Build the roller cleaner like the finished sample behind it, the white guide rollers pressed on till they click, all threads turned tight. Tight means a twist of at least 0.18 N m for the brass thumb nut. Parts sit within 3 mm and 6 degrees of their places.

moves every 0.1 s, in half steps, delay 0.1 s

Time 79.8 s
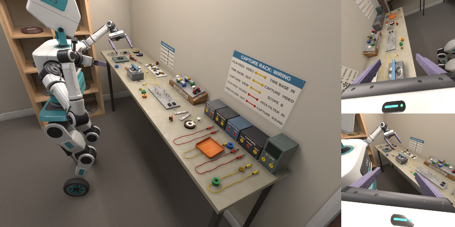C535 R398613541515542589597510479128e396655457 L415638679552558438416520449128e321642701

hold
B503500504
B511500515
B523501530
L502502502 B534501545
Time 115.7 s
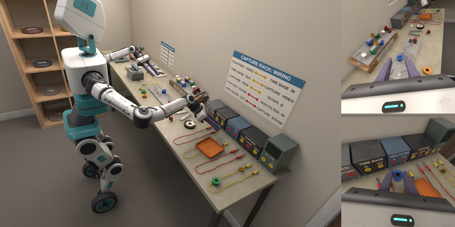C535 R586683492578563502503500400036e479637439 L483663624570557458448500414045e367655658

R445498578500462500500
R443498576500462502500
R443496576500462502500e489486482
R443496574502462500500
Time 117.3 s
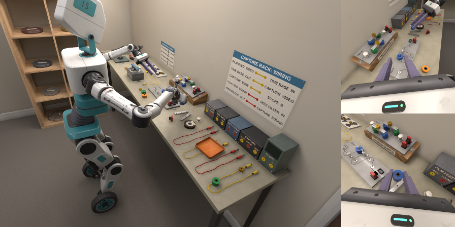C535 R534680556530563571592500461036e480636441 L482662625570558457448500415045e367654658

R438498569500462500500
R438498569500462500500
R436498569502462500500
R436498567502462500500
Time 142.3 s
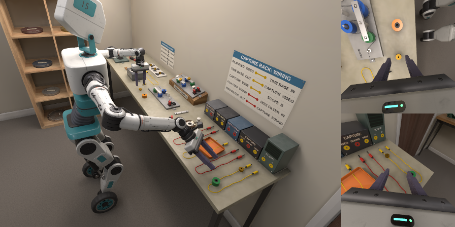C535 R571685413571563467458500409064e454621415 L455689622500600500412500452052e390639657

R495502446500518500500
R498500474
hold
R500500500
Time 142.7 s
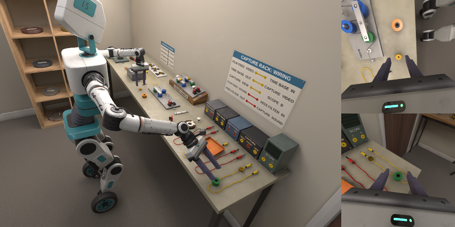C535 R570686403566563460448500415064e455622415 L455689622500600500412500452052e390639657

R500500500
R500500500500502500500
hold
R500500502500500500500
hold
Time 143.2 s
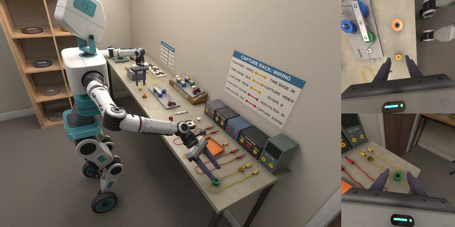C535 R570686403566563459448500415064e455622415 L455689622500600500412500452052e390639657

R500500500
hold
L500504500
L498516502
L497532505
L495542505
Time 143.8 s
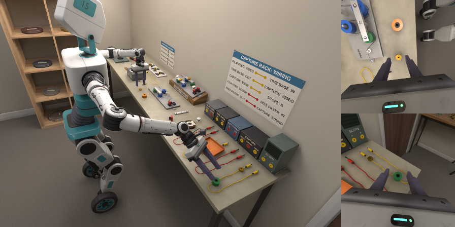C535 R570686403566563459448500415064e455622415 L454692622500600500412500453052e389641657

L496544503
L498536500
L500526500
L500512500
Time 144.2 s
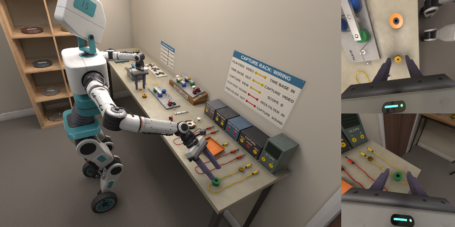C535 R570686403566563459448500415064e455622415 L454700623500600500412500452052e388644657

hold
L500500500
L500500500498500500460
L500500500498500500460
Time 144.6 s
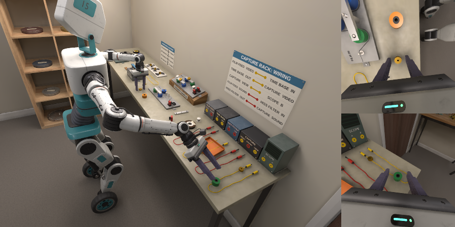C535 R570686403566563459448500415064e455622415 L454701623500600500412500453052e388644657

L500500500500500500460
L500500500500500500460
L500500500500500500475
hold
hold
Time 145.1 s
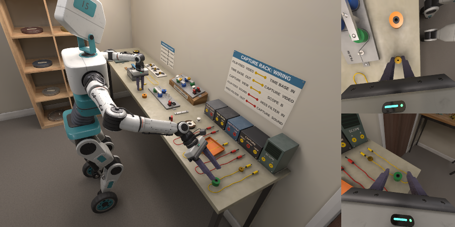C535 R570686403566563459448500415064e455622415 L454701623500600499412500452025e387644657

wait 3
L508476497
L517454491
L541446479500498500500
L564450468500494500500
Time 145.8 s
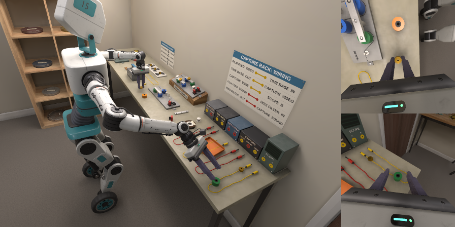C535 R570686403566563459448500415064e455622415 L460692620500600499413500451025e393641655

L577452459500494500500e579466459
L579454459500496500500e574450458
L581460459502496498500e569452453
L581468459502494498500e568464443
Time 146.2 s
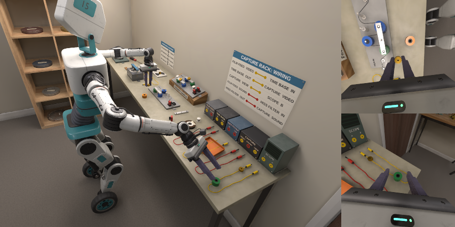C535 R570686403566563459448500415064e455622415 L477682611499600500415499448025e410632645

L579482459500494498500e563474437
L571494462500496498500
L549510476500496498500
L526522488
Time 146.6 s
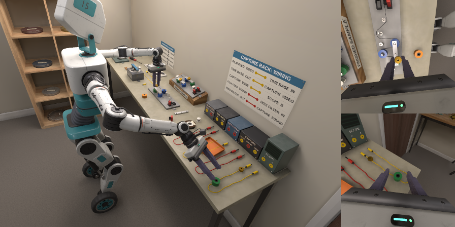C535 R570686403566563459448500415064e455622415 L490682604499600499417499445025e422628632

L510520496
hold
hold
hold
hold
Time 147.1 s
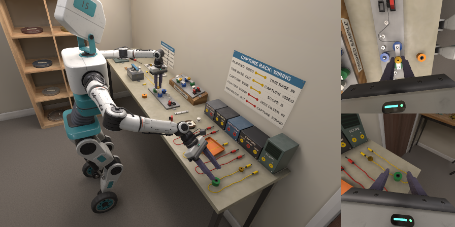C535 R570686403566563459448500415064e455622415 L491684604500600499417499445025e422630631

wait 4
L500502500
L500506502502500502500
L500510502
L500510500
L500510500
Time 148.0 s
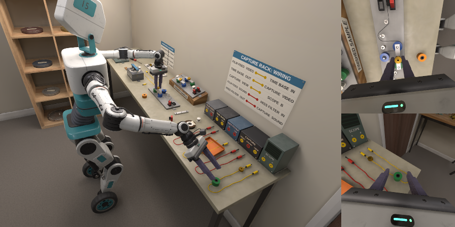C535 R570686403566563459448500415064e455622415 L491685604499600500417499445025e422630631

L500510500
L500508500
hold
L500502500
